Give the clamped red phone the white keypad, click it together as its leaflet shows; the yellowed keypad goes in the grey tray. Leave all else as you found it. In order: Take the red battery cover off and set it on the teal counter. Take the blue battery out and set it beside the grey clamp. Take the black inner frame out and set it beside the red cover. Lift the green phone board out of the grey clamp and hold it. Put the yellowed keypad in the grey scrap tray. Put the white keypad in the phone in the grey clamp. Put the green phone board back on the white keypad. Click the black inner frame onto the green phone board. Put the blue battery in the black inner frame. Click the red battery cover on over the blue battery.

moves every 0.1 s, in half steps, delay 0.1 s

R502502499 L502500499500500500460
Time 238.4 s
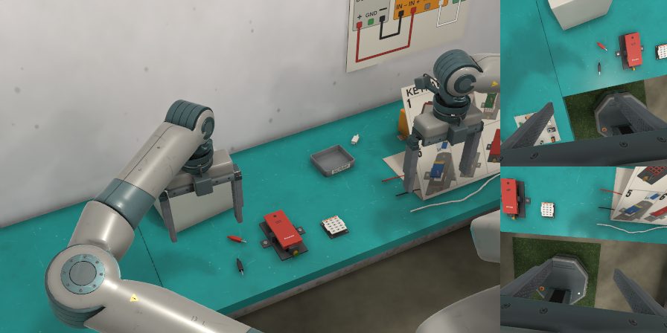C540 R587715489500600500594500533128e671663491 L464715461500600500594500533128e430663384

L509506505500500500460
L518514514500500500460
L536530532500498500474
L552546552
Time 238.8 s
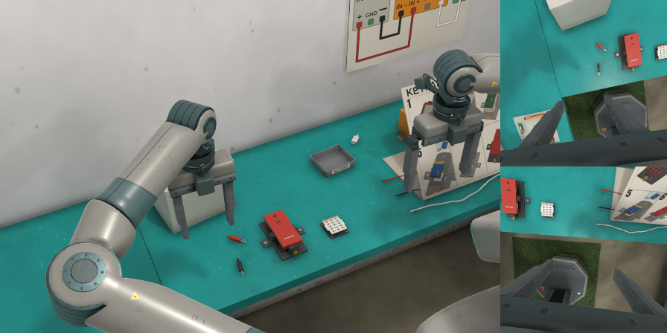C540 R587715489500600500594500533128e671663491 L465716462500600500594500533070e431663385

L570562570500496500500
L581570583e542504600
L588576588501496502500
L590578589503496501500
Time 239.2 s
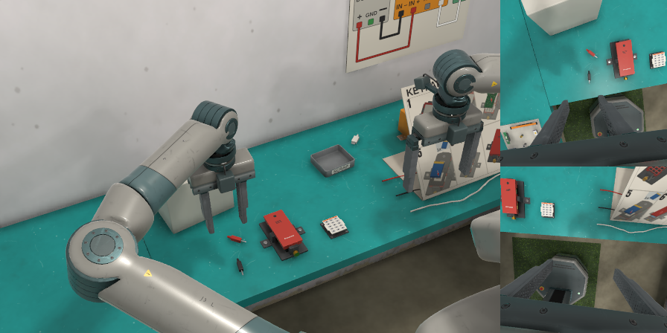C540 R587715489500600500594500533128e671663491 L475725473500600499594500535062e435664396

L590578589503496501500
L590578589502496499500
R501500497 L591580591502494499500e568528607
L590580589e574530606
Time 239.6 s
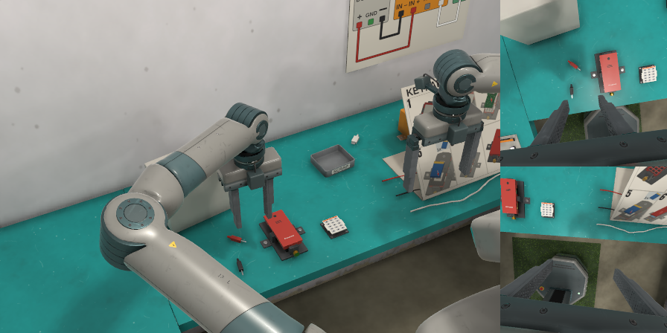C540 R588715489500600500594500533128e671663491 L489737487500600499593501537062e443666413

L583582584e572534596
L571588572503496501500e562544581
L552584552e548542561
L531572532
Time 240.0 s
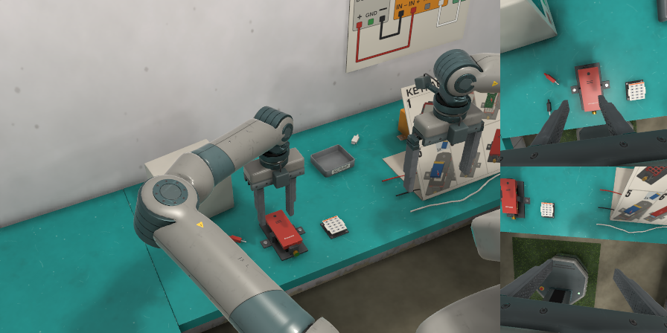C540 R588715489500600500594500533128e671663491 L501750500500600499592501539062e454671428

L516550514
L506530504502500499500
hold
hold
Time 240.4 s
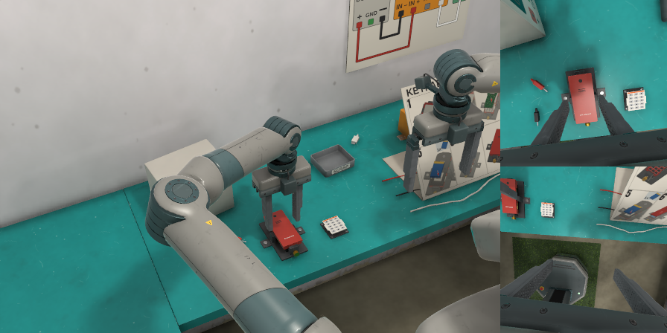C540 R588715489500600500594500533128e671663491 L504758503499600500592501540062e457676433

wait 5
L498500496
hold
hold
hold
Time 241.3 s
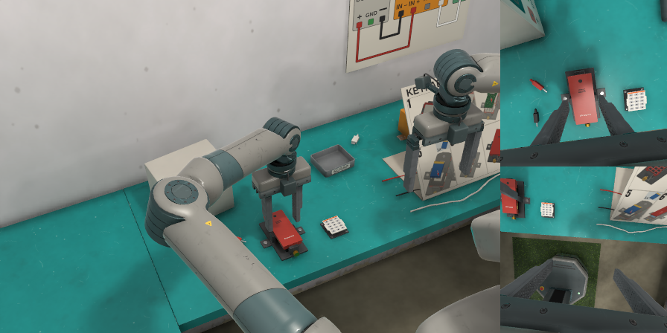C540 R588715489500600500594500533128e671663491 L504758502500600500592500540062e457677433

L501504497
L501512497
L499522498
L499528498
L499528498
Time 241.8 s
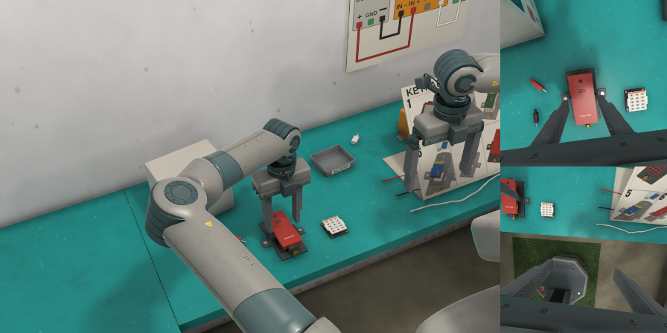C540 R588715489500600500594500533128e671663491 L504759502500600500592500540062e457677433

hold
hold
hold
hold
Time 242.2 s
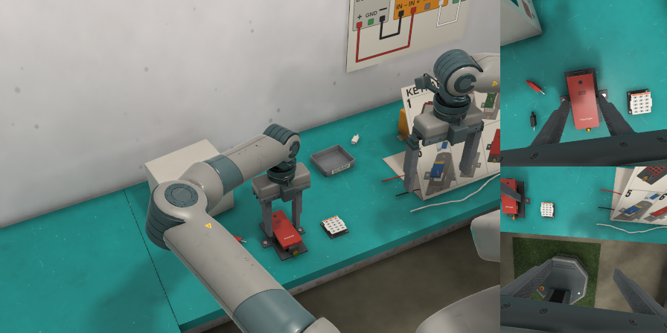C540 R588715489500600500594500533128e671663491 L504763502500600500592500540062e457679434

L500502500500500500460
L500502500500500500460
L502502499500500500460
L501502497502500499490
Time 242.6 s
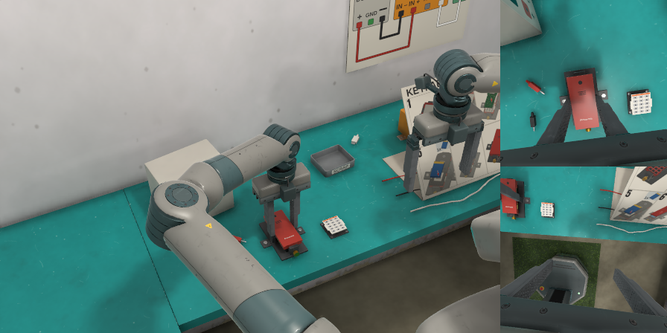C540 R588715489500600500594500533128e671663491 L504763503500600500592500540051e457679434

L501500497502500499490
L499496498500500500490
L498488496
L490474494
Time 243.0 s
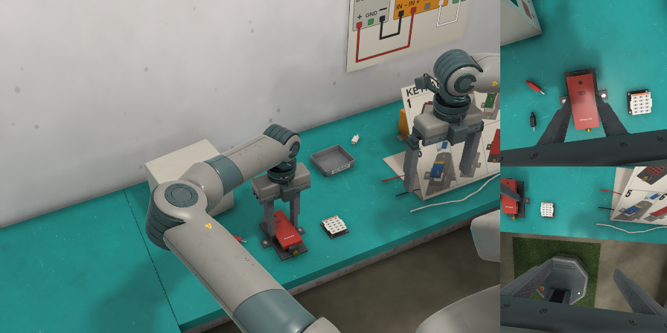C540 R588715489500600500594500533128e671663491 L504763503500600500592500540050e457679434

L477462485
L447468468e465478459
L416474452
L391486437
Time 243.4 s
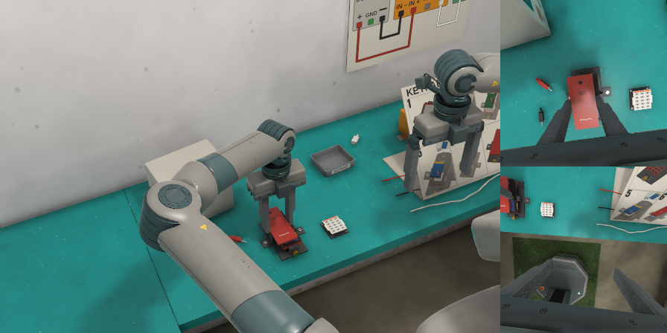C540 R588715489500600500594500533128e671663491 L499758500499600500592500540050e455677431

L377492431
L371498427e425504405
L368500426
L368500426
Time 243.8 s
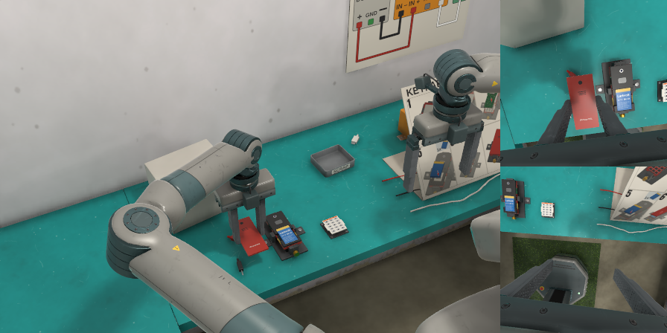C540 R588715489500600500594500533128e671663491 L481756490500600500592500540050e443677417

L368500426
L368502426e445514400
L371506427e452516406
L383524433e460518413
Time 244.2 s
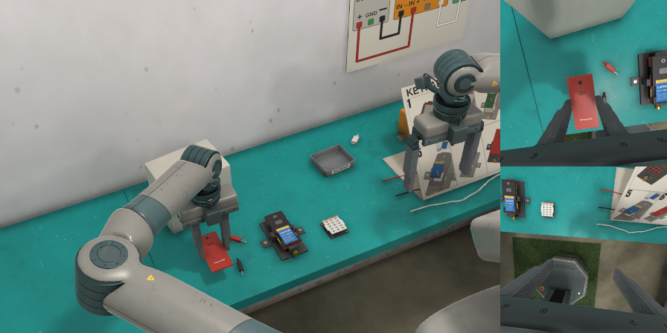C540 R587715489500600500594500533128e671663491 L460756479500600500592500540050e432679401

L398544441
L426566458
L453576472
L478568486
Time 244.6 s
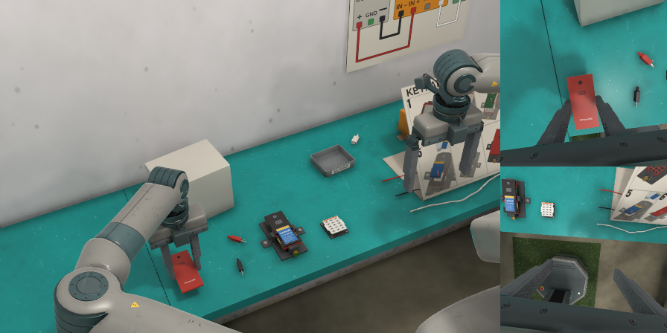C540 R587715489500600500594500533128e671663491 L445763470500600500592500540050e427683389

L492550493
L501528497
hold
L502506499
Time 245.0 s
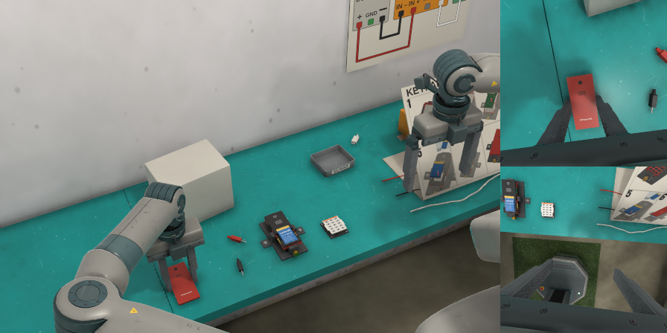C540 R587715489500600500594500533128e671663491 L443771469500600500592500540050e426687388

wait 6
L504500498
hold
hold
hold
hold
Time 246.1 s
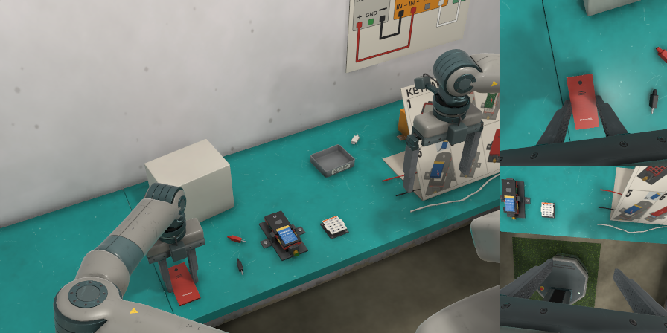C540 R587715489500600500594500533128e671663491 L443771469500600500592500540050e426687388

L502500499500500500510
hold
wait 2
L502494499
L502482499
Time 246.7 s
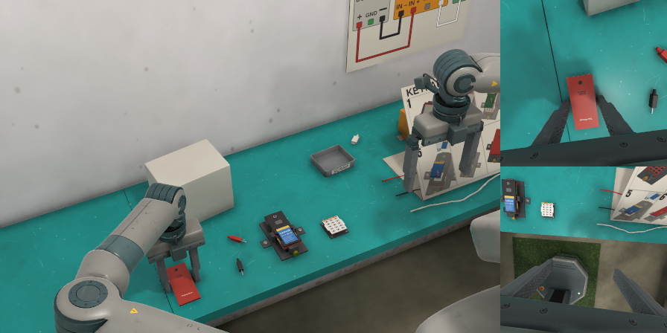C540 R587715489500600500594500533128e671663491 L443771469500600500592500540060e426687388

L507460501
L516434506e507466505
L538424515e513458518
L570430528e522458540
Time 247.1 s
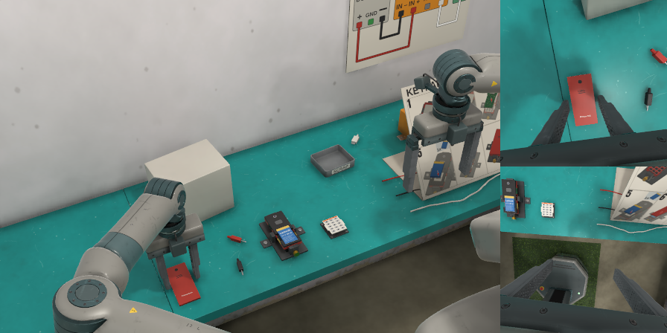C540 R587715489500600500594500533128e671663491 L444766470500600500592500540060e426685387

L597450539e531464563
L618470549e540470581
L628488553e545480592
L634496555e551482595
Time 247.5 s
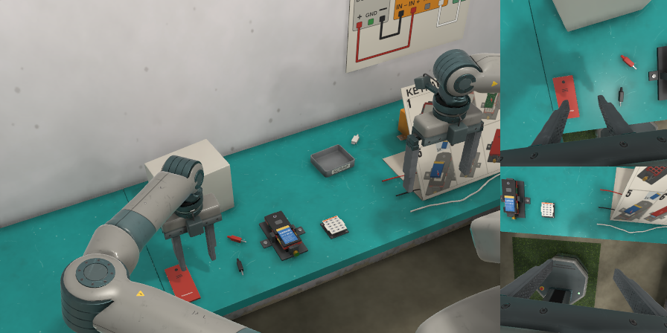C540 R587715489500600500594500533128e671663491 L456757475500600500592500540060e429679395

L636500556e556484597
L636500556e561488597
L636500556e568488598
L636502556e572492596
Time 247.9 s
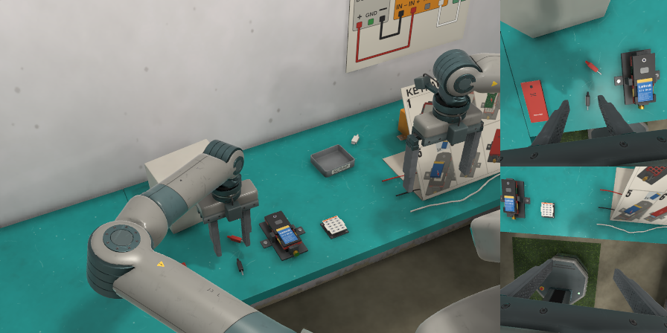C540 R587715489500600500594500533128e671663491 L476756484499600500592501540060e438677410

L631504554e577492594
L625508550e576496587
L605514542e566502572
L577522529e548510552
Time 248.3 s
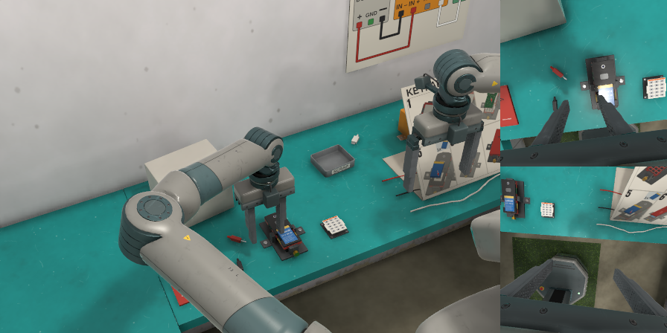C540 R588715489500600500594500533128e671663491 L496757493499600499592501540060e449675424

L546524517e529512532
hold
hold
L504504498502500499500
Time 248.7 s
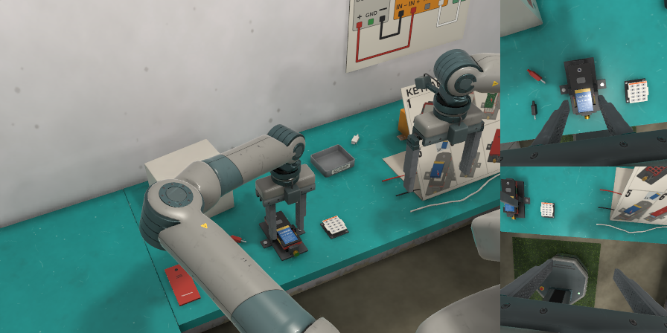C540 R588715489500600500594500533128e671663491 L506760497500600500592501540060e455676431

hold
hold
hold
hold
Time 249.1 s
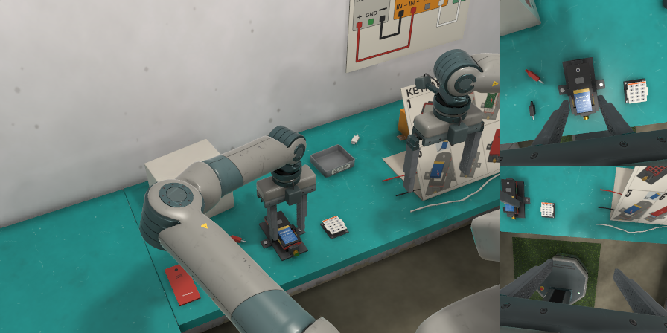C540 R588715489500600500594500533128e671663491 L507760497500600500592500540060e455677431

hold
L497500499
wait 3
L501508497500500500482
L501516497
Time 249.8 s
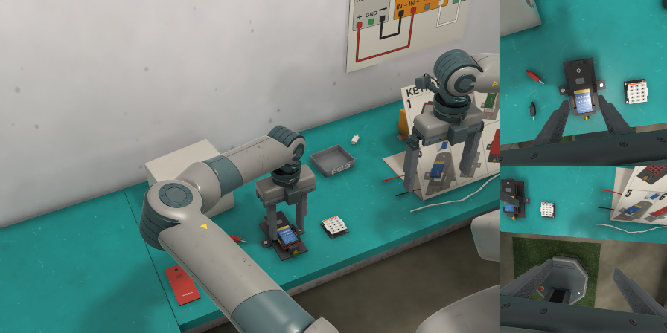C540 R588715489500600500594500533128e671663491 L506760497500600500592500540060e455677431

L501520497
L499520498
L499514498
hold
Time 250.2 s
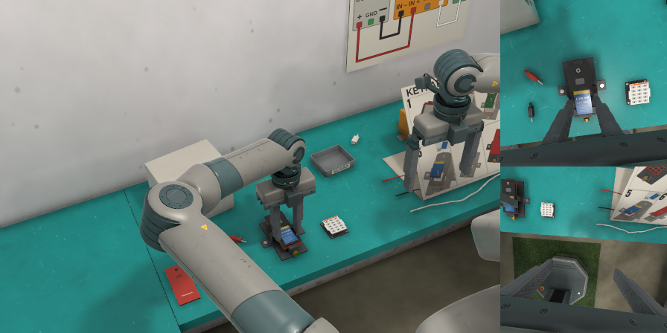C540 R588715489500600500594500533128e671663491 L506762497500600500592500540042e455678432

hold
hold
L501500497500498500484
hold
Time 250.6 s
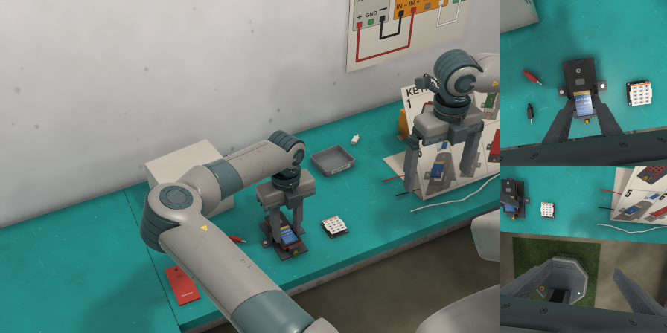C540 R588715489500600500594500533128e671663491 L506763497500600500592500540042e455679432

hold
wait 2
L499490498500500500490
L497480495
L489468481
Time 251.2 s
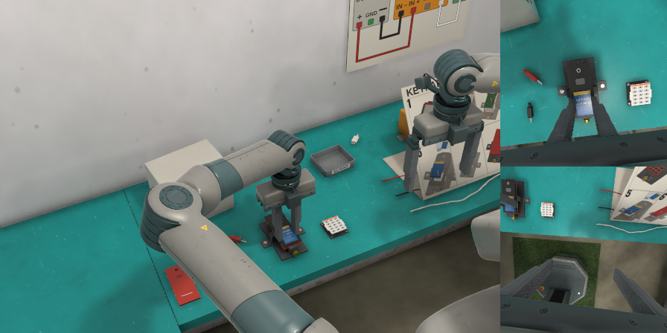C540 R588715489500600500594500533128e671663491 L506762497500600500591500540033e455678432

L479462461
L459470431e451476441
L444484405e434482421
L437512395
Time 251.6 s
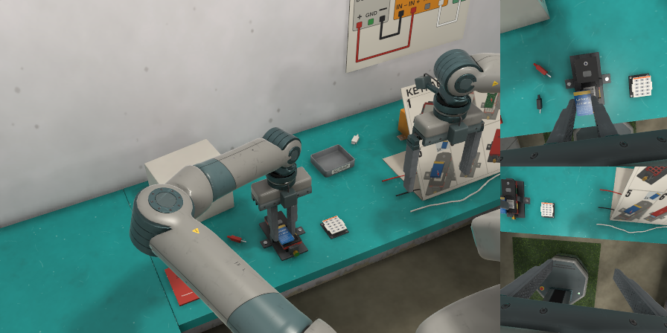C540 R588715489500600500594500533128e671663491 L503757491500600501591500540033e451675427

L441540402
L458564427
L474576452
L488568475
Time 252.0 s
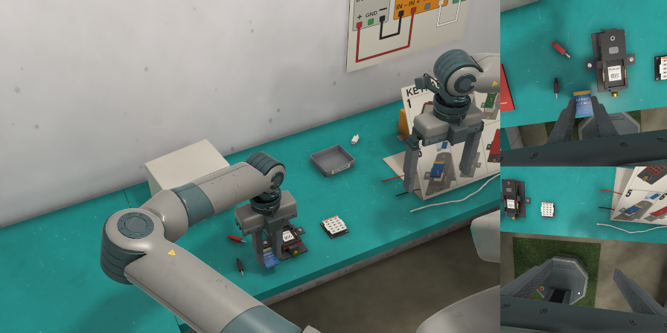C540 R587715489500600500594500533128e671663491 L494763477500600500591500540033e441677415

L497550488
L499528494
hold
hold
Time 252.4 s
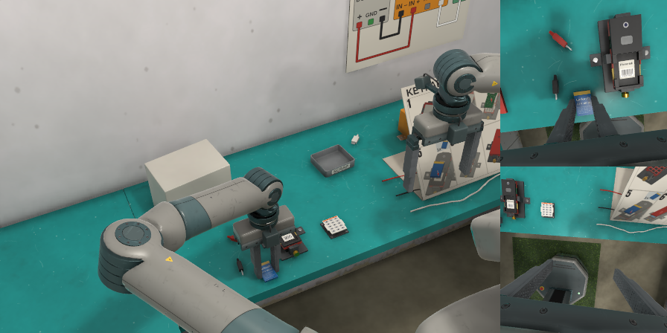C540 R588715489500600500594500533128e671663491 L493770475500600500591500540033e439682414

hold
hold
L502502499500500500525
hold
hold
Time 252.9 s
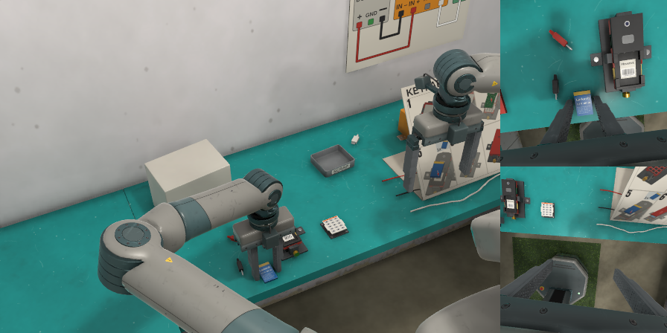C540 R588715489500600500594500533128e671663491 L493771475500600500591500540057e439682413

hold
L499492498
L499478498
L503456505e507470501
L510430520e515458508
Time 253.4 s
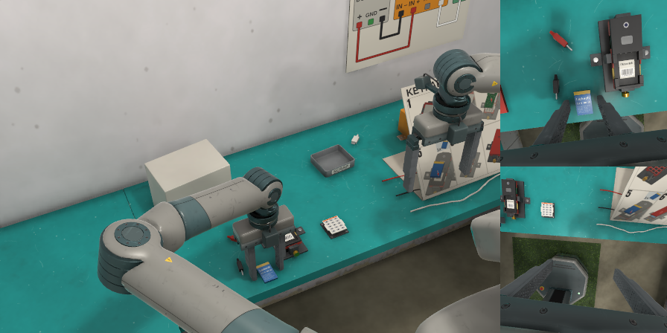C540 R588715489500600500594500533128e671663491 L493769475500600500591500540058e439682413

L521422548e533456531
L533432582e553466559
L544458608e573482585
L548482626e586496598
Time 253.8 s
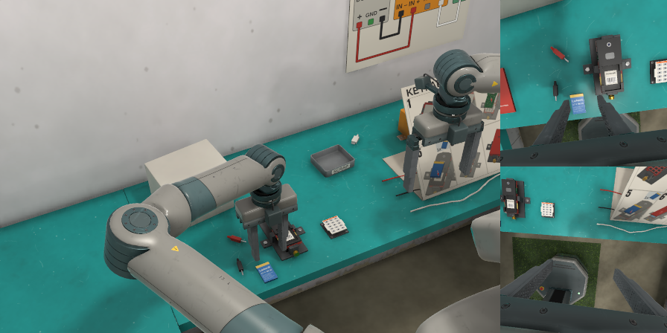C540 R588715489500600500594500533128e671663491 L496758483500600500591500540058e442676416

L546504618
L539524592
L525534561
L513538531
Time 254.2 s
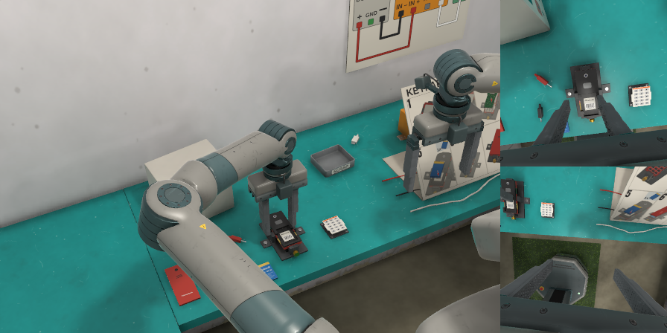C540 R588715489500600500594500533128e671663491 L503758500500600499591500540058e454676430

L504530513
hold
L500510500
hold
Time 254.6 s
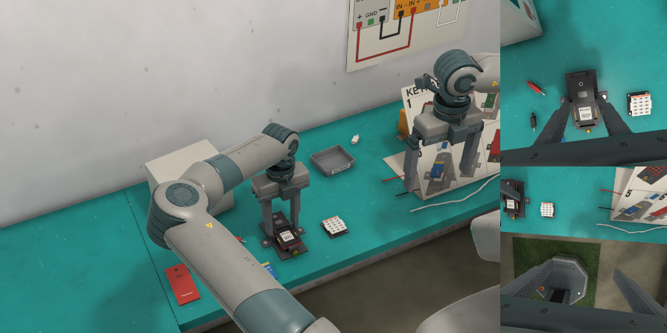C540 R588715489500600500594500533128e671663491 L503763503500600500591500540058e457679434

hold
hold
hold
L501500497500500500460
L501500497500500500460
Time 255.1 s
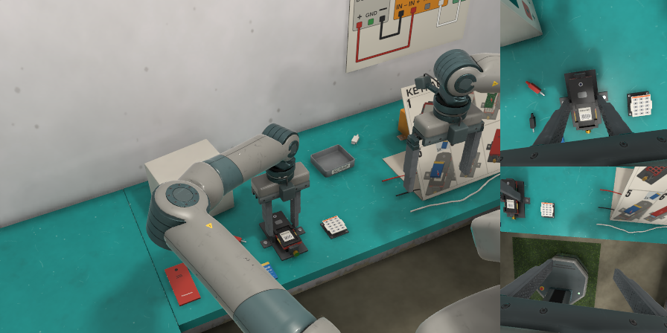C540 R588715489500600500594500533128e671663491 L503763503500600500591500540058e457680434

L501500497500500500460
L501500497500500500490
L501496497500500500490
L501488497500500500490
L492476493
L476462483
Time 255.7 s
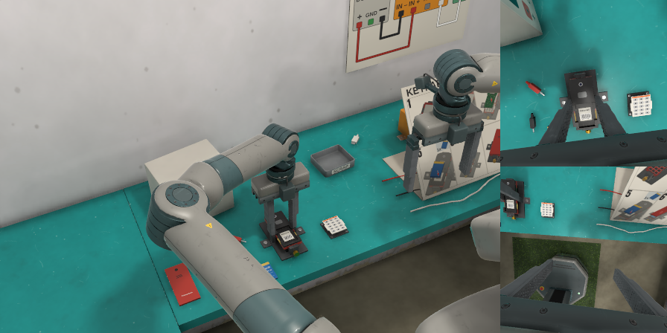C540 R588715489500600500594500533128e671663491 L503763503500600500591500540047e457680434

L448460466
L417470449e442482437
L393482436e426492418
L380492427e421498407
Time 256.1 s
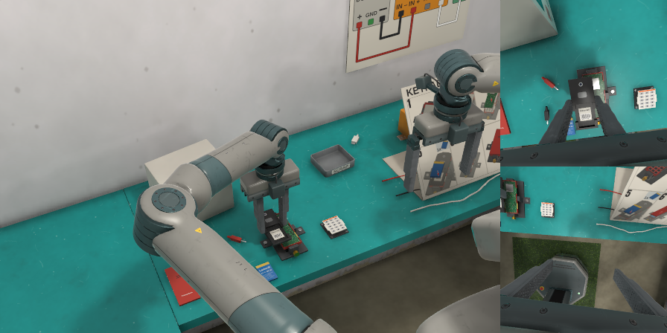C540 R588715489500600500594500533128e671663491 L495757498500600500592500540047e452677429

L373498422e424502404
L371502423e427508400
L376512425e436512405
L386532431
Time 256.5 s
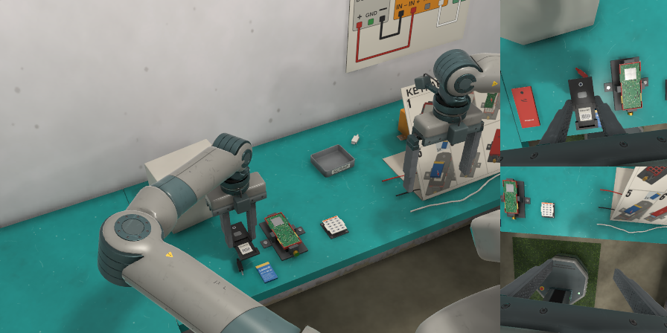C540 R588715489500600500594500533128e671663491 L476756487500600500591499540047e440677413

L410552444
L439570461
L466572476
L483560488
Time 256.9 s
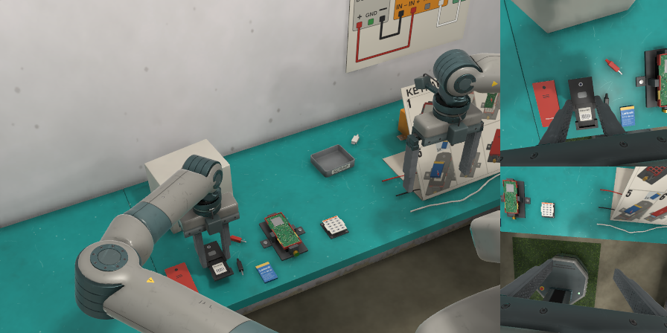C540 R587715489500600500594500533128e671663491 L462764479500600500591500540047e432681401

L495540494
hold
hold
L502504499
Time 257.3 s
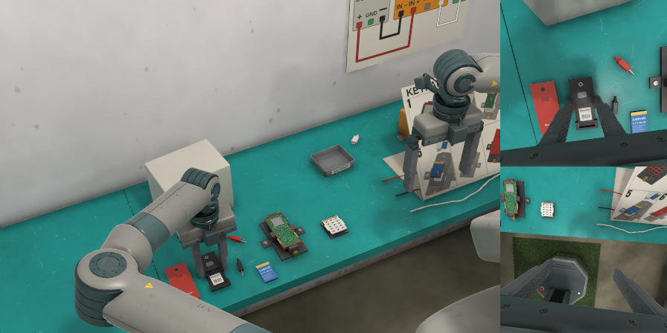C540 R587715489500600500594500533128e671663491 L461770478500600500591500540047e431685400

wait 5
L504500498
hold
hold
L502500499
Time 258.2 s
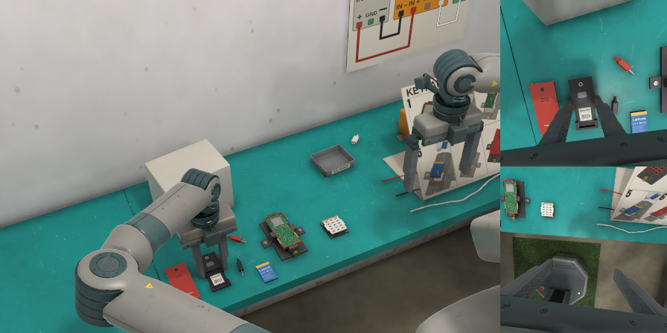C540 R587715489500600500594500533128e671663491 L461770478500600500591500540047e431685400

hold
hold
L502502499500500500510
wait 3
L502492499
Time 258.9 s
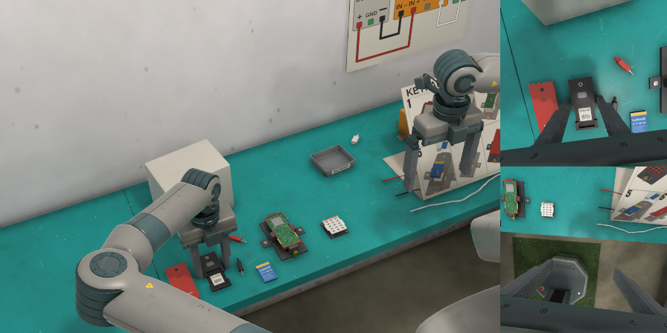C540 R587715489500600500594500533128e671663491 L461770478500600500591500540057e431685401

L502478499
L508454503e506472504
L521430512e512462512
L545422529e527456536
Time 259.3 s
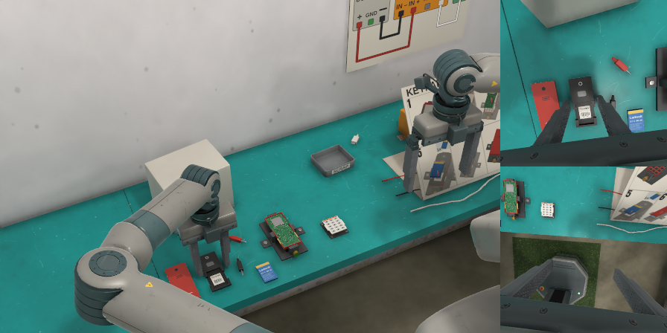C540 R587715489500600500594500533128e671663491 L462767478500600500591500540057e431684400

L574436551e545458565
L600456572
L616478583
L624490589
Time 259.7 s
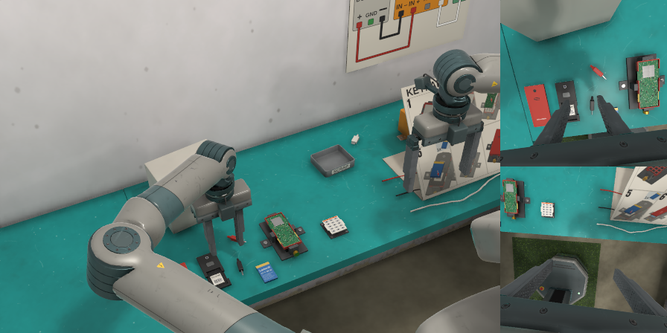C540 R588715489500600500594500533128e671663491 L472757486500600500591500540057e436678408

L626498590
L623506587e592500606
L617516581e592504597
L595528567
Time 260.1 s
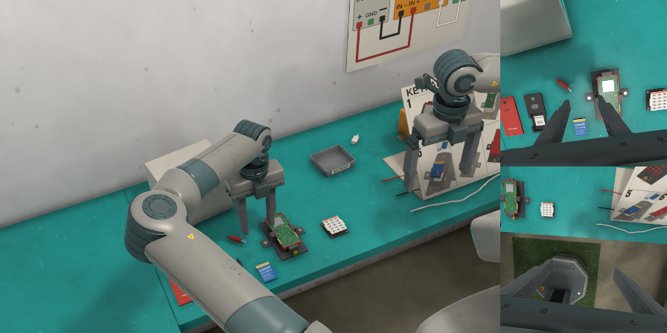C540 R588715489500600500594500533128e671663491 L491756500500600499591500540057e449677425

L566540544
L536544524
L516540510
L505530502
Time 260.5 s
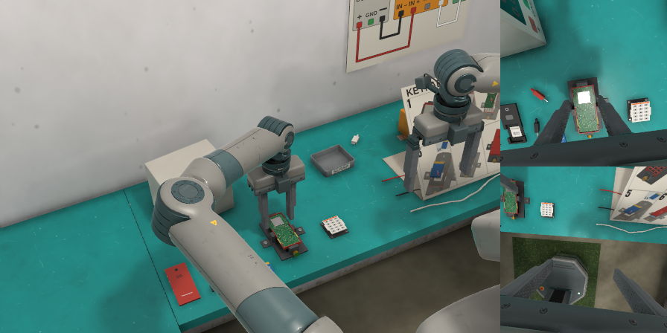C540 R588715489500600500594500533128e671663491 L501762508500600499591501540057e459679436

hold
hold
hold
L499502498
